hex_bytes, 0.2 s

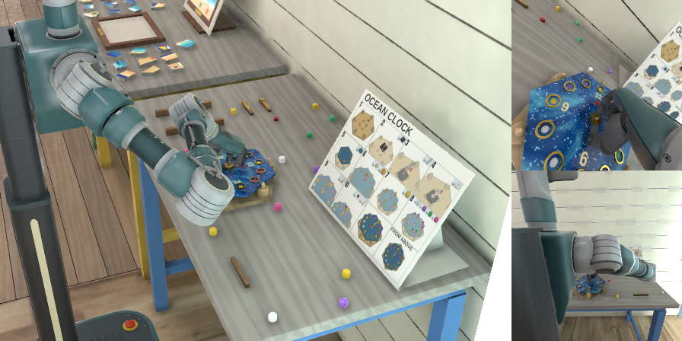R -68 1006 1529, 0 100 -1, 96 0 27, 10, tips 17 29 107, 19 63 108, 7 45 63, -10 43 56, -22 42 51. Base. Camera 1049, 0 55 83, 100 0 0

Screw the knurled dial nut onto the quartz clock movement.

8047F37FB7F08049D6FFF800800800800800800800800800800800800800800800800800800
